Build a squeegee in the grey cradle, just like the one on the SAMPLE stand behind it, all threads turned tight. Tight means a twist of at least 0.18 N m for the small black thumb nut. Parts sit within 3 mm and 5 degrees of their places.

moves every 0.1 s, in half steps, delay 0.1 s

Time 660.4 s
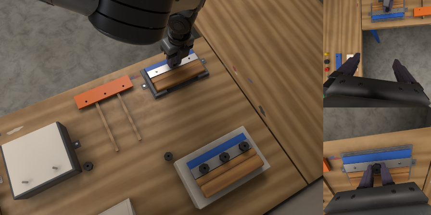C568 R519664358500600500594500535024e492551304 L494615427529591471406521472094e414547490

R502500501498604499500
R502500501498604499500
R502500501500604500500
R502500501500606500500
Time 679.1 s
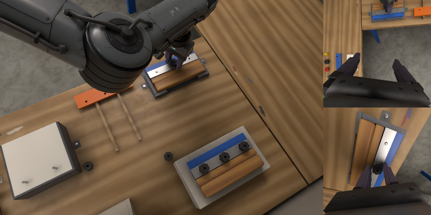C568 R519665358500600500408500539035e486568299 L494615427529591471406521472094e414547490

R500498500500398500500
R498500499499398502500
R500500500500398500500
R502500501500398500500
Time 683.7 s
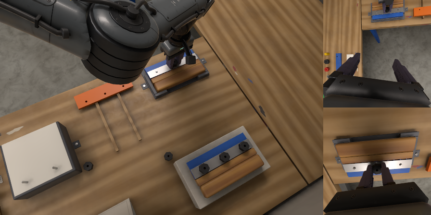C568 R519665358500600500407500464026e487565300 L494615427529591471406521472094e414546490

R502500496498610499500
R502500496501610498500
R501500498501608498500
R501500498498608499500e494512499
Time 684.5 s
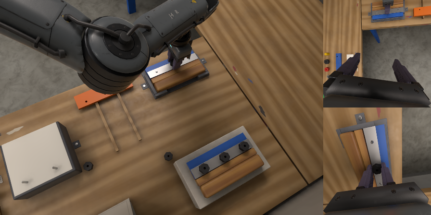C568 R519665358500600500471500596026e483573299 L494615427529591471406521472094e414547490

R501500498500562500500
R501500498500534500500
hold
hold
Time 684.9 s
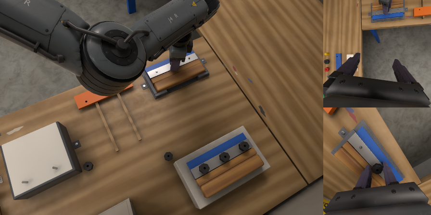C568 R519665357500600500501500600035e482574299 L494615427529591471406521472094e414547490

hold
hold
R499500502
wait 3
R500500500500474500500
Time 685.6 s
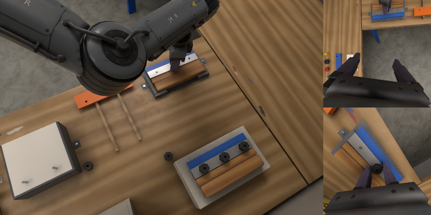C568 R519665358500600500500500600035e482574299 L494615427529591471406521472094e414547490

R500500500500446500500
R500500500500422500500e511482501
R500500500500406500500
R501500498500398500500
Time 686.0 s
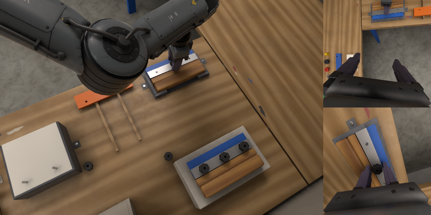C568 R519665358500600500456500590035e484571299 L494615427529591471406521472094e414547490

R501500498500396500500
R500500500500398500500
R500498500500398500500
R500500500500398500500
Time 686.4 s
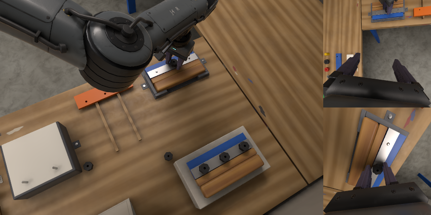C568 R519665358500600500403500523035e485568299 L494615427529591471406521472094e414547490

R500500500500398500500e511478505
R500500500500398500500
R502498501500398500500
R498500499500396500500
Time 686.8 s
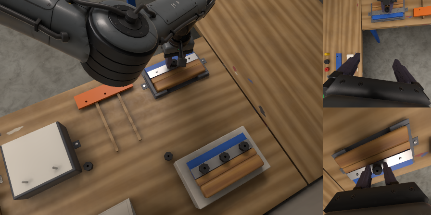C568 R519665357500600500415500448035e487564300 L494615427529591471406521472094e414546490

R499500502500396500500
R500500500500398500500
R502500501500398500500
R500500500500398500500e510478507
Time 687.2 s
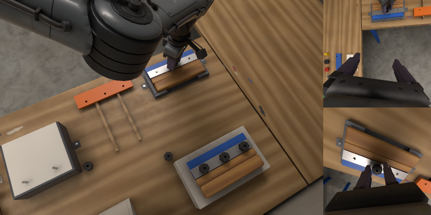C568 R519665358500600500468500405035e489561301 L494615427529591471406521472094e414546490

R500500500500398500500
R500500500500398500500
R500500500500398500500
R500500500500398500500
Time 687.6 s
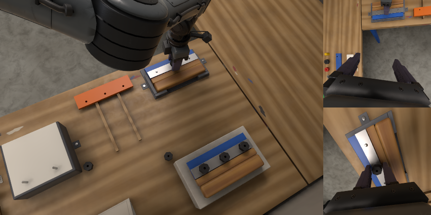C568 R519665358500600500544500410035e491556302 L494615427529591471406521472094e414547490

R501498498500398500500
R500500500500396500500e508476511
R500500500499396502500
R499500502499398502500
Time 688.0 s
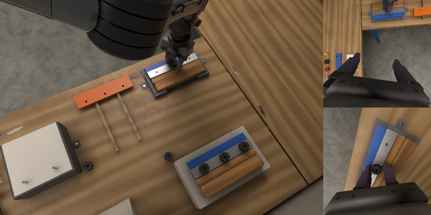C568 R519665358500600500595500468035e492552305 L494615427529591471406521472094e414546490

R500500500500402500465
R498500499500420500500
R500500500500442500500
R502500501500468500500
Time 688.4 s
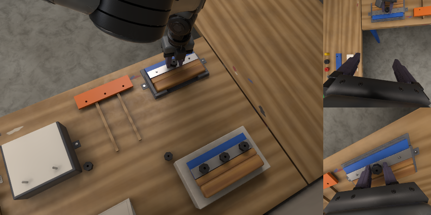C568 R519665358500600499594500533035e493548307 L494615427529591471406521472094e414547490

hold
hold
hold
hold
R500500500500528500500
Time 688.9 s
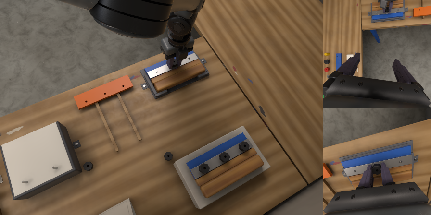C568 R519665358500600499591500541025e493548307 L494615427529591471406521472094e414547490

R500500500500558500500
R502500501500582500500
R502500501501598498500
R502500501501606498500e496516491
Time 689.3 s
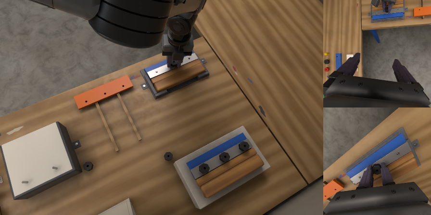C568 R519665357500600499599500484025e492552305 L494615427529591471406521472094e414547490

R502500501501608498500
R502500501501608498500
R502500501501608498500
R502500501500608500500
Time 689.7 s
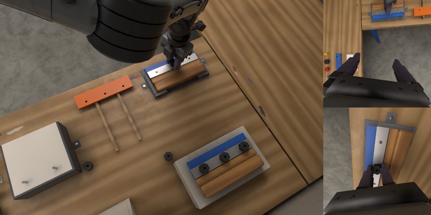C568 R518665358500600500547500412025e491556302 L494615427529591471406521472094e414547490

R503500499500608500500
R503500499500608500500
R503500499498608499500
R503500499498608499500e493514496
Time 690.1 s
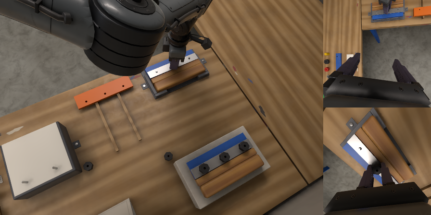C568 R519665358500600500477500403024e489561301 L494615427529591471406521472094e414547490

R503500499498604499500
R503500499498584499500
R503500499498564499500
R501500498498550499500
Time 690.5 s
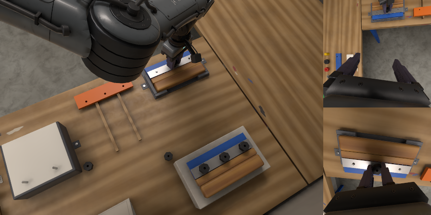C568 R519665358500600500422500437024e487564300 L494615427529591471406521472094e414546490

R501500498498544499500
R501500498498542499500
R501500498498542499500
R501500498498542499500
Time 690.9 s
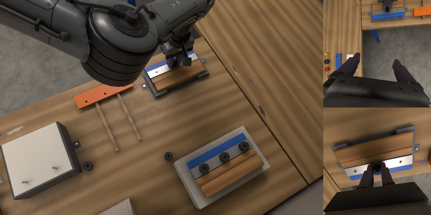C568 R519665358500600500405500469024e487566299 L494615427529591471406521472094e414546490

R501500498500542500500
R501500498500542500500
R501500498500542500500
R501500498500542500500e500500500
